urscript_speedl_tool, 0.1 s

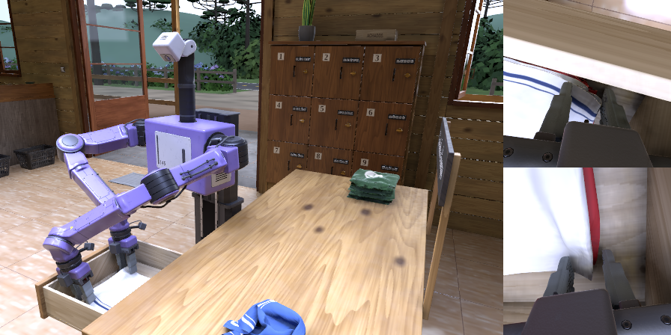R -427 726 1107, 14 99 -9, -88 16 44, 36. L -507 726 944, 21 98 6, -89 16 43, 36. Base. Camera 1414, 1 29 96, 100 -2 0

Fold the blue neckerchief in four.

speedl(in_tool([0.002, 0.023, -0.032, -0.11, 0.04, 0.00]), a=5) # right
rq_move(157) # right
speedl(in_tool([-0.007, 0.023, -0.032, -0.12, 0.02, 0.02]), a=5) # left
rq_move(158) # left
set_base([0.000, 0.000, 0.00])
